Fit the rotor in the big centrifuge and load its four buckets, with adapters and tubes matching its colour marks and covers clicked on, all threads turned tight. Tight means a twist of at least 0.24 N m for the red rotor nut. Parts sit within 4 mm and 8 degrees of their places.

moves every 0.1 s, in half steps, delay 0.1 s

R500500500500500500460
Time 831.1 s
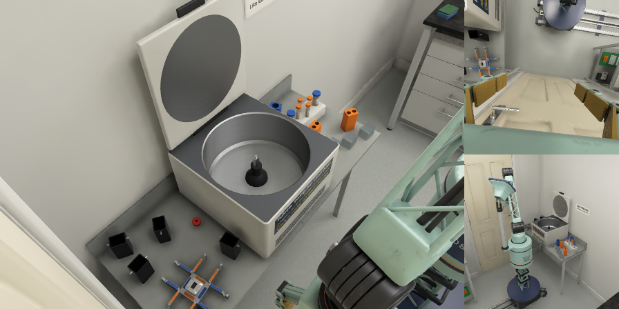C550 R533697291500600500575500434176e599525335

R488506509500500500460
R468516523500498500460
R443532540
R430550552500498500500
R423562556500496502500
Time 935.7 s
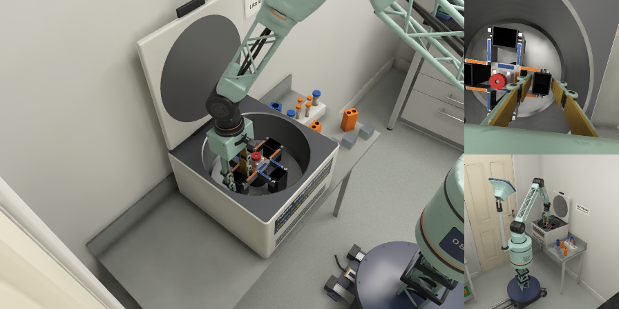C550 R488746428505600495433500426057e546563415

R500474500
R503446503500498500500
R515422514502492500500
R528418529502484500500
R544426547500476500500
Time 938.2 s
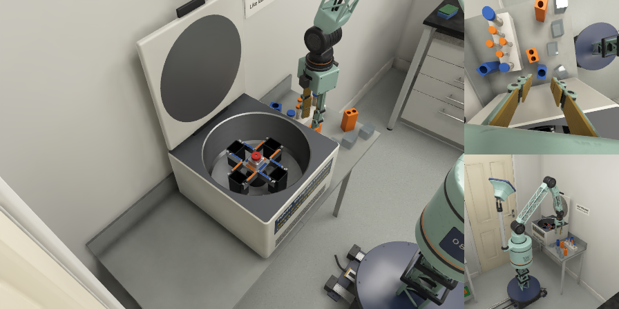C550 R558745491500600499547499412054e588550462

R502554499
R502526500
R500508500
hold
hold
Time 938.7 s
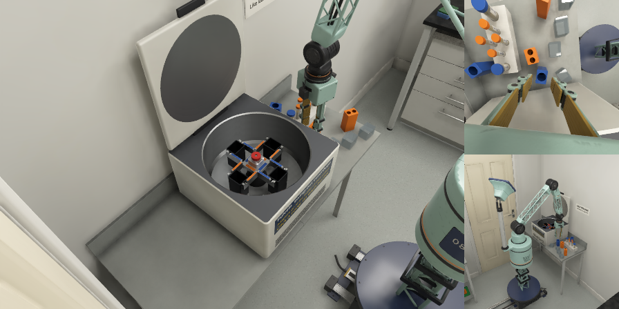C550 R558752491500600500548500412054e584555466

R500522500
R502542500
R501554502500502500500
R500546502
R500538500
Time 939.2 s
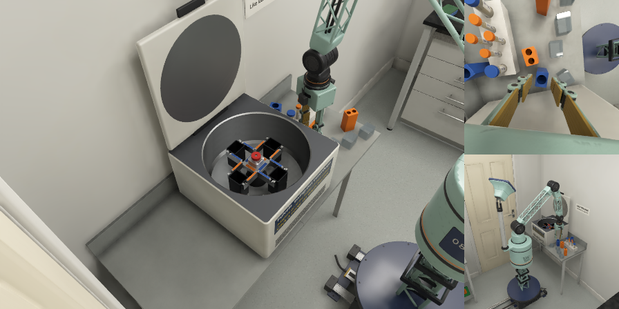C550 R559761491501600499547499412054e579562470

R498530500
R500516498
R500504500
hold
R500500500500500500460
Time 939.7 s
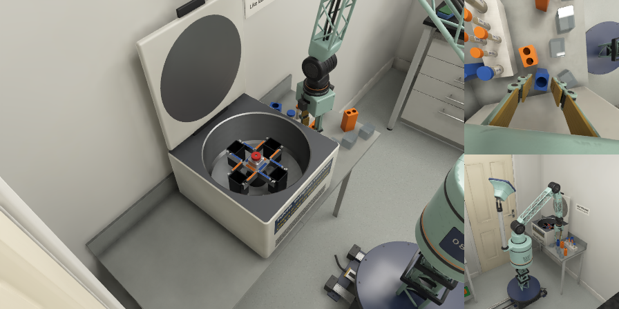C550 R559765491500600500547500412054e578566472

R500500500500500500460
R500500500500500500460
R500500500500500500460
R500500500500500500464
hold
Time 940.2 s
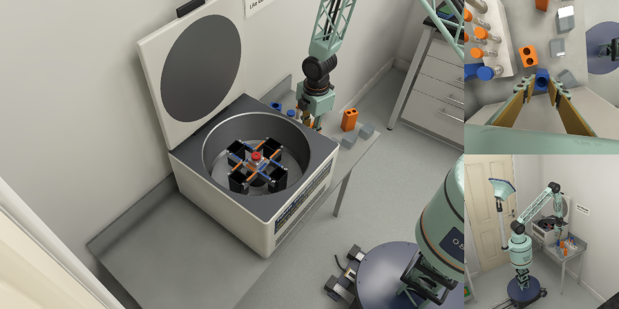C550 R559765491500600500547500412036e577566472

hold
hold
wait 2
R500478500
R502454500
R505424497500496500500
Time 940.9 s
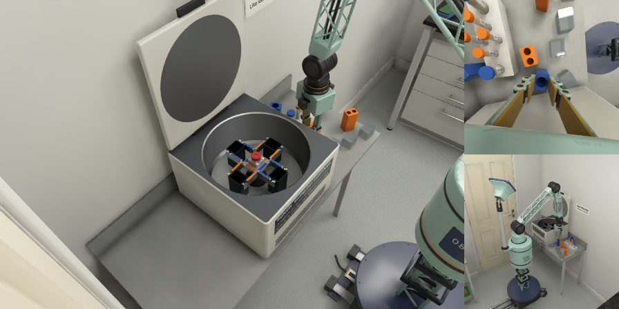C550 R558762491500600500547500412036e578565471

R507410496500492500500
R510396492500488500500
R511392490498486500500
R507390487499484498500
R506390485499484498500
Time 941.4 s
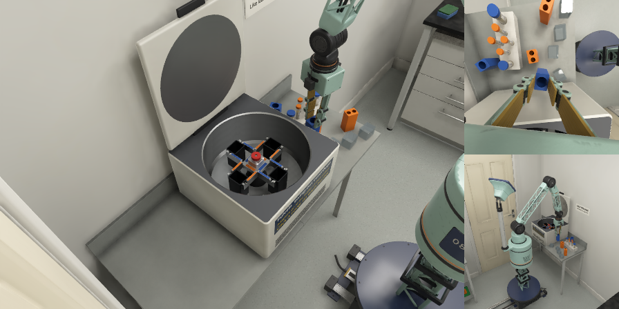C550 R561737489499600501555501416036e591545459

R503390480499484498500
R499392477499484498500
R493396468499484498500
R486402456499484498500
R474414443498484500500
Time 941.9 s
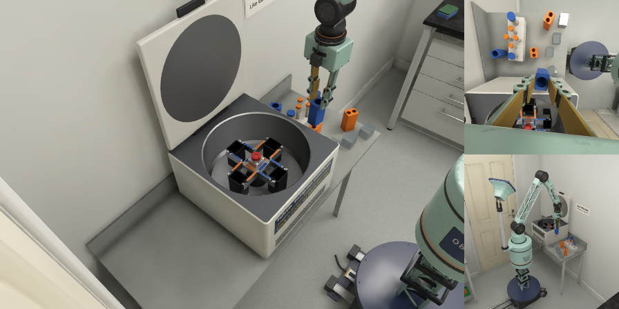C550 R561709483500600501566501425036e606527440

R463428430498484500500
R451450419496488499500
R443470409496492499500
R437494407
R436508407
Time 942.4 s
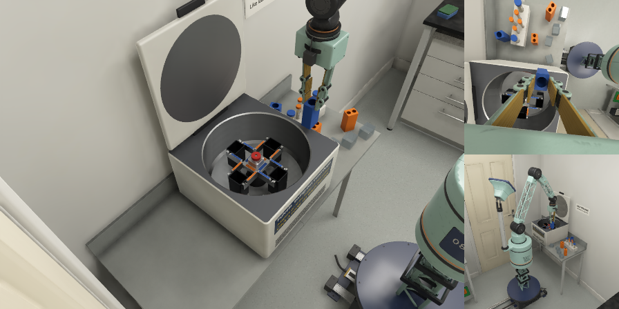C550 R550695463501600502574501432036e611518422

R433522410
R432530414495498503500
R431538418
R432544421
R437552428
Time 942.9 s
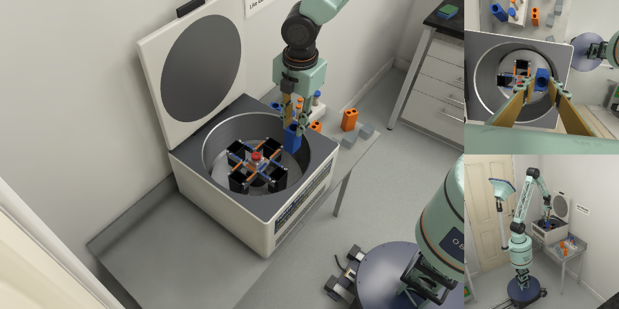C550 R533701441501600501574500433036e598521413

R444556440
R462554458
R479544477
R490526489
hold
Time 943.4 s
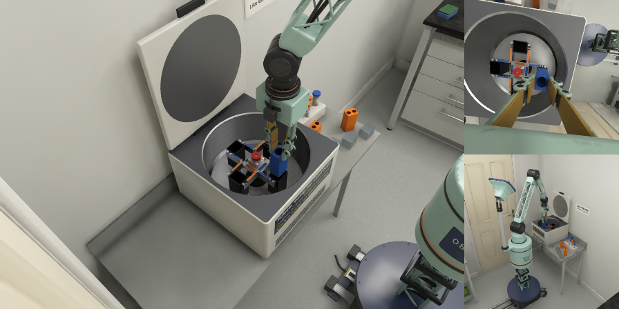C550 R522713430501600500574500433036e583529409

hold
hold
R502506500
R502512500
R502516500
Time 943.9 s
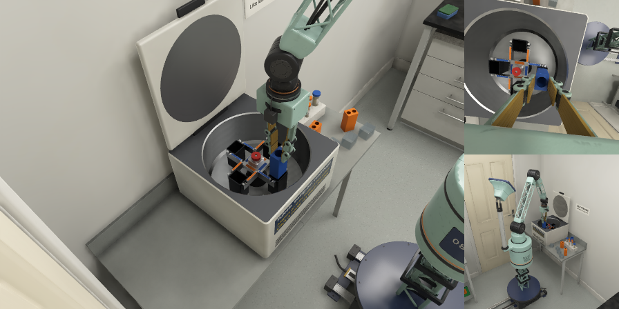C550 R522715430500600500574500433036e582530410

R500516500
R500520502
R498528500
R500544500
R500558500
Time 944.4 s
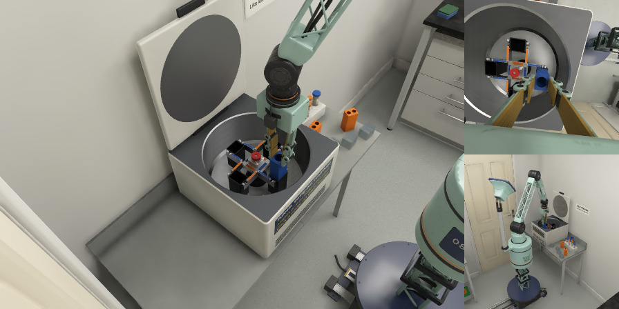C550 R523722430500600500574500433036e577534412

R500568502
R500568500
R500556500
R500540500
R500520500
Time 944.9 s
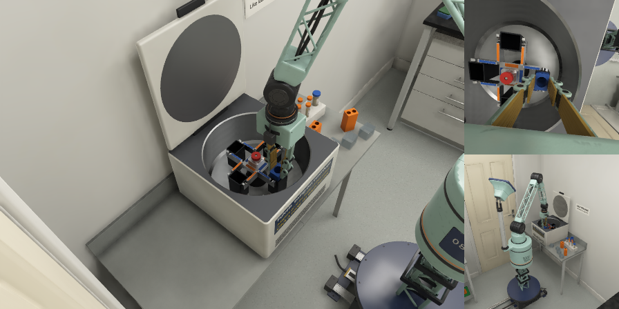C550 R522738430500600500574500433036e565544416

hold
hold
R500504498500500500513
hold
hold
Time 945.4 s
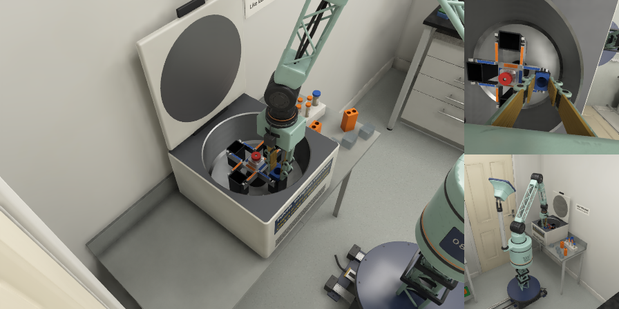C550 R522738430500600500574500433037e565544415

hold
hold
hold
hold
R503472505
R509446512
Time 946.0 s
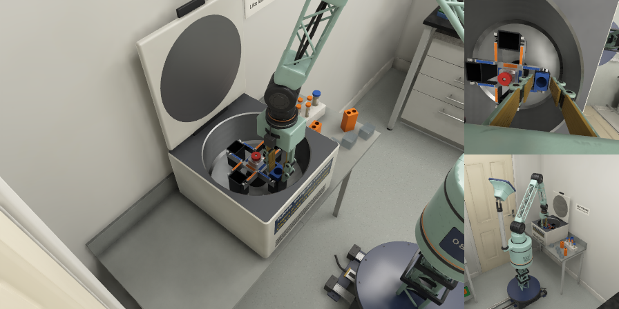C550 R522737430500600500574500433049e566543415

R531430536500502500500
R549438561500506500500
R564448579500510500500
R569456584500512498505
R573468585501512496500
